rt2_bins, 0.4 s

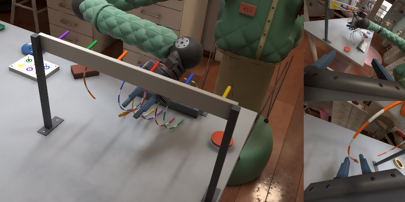R 913 -179 925, 80 -35 -49, 0 -81 59, 30. L 698 307 1021, 17 -91 -37, -95 -25 18, 110. Camera 1531 101 1494, -73 -27 -62, -40 91 8

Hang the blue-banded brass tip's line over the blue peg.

0 124 130 131 129 128 129 186 128 128 128 128 128 128 0
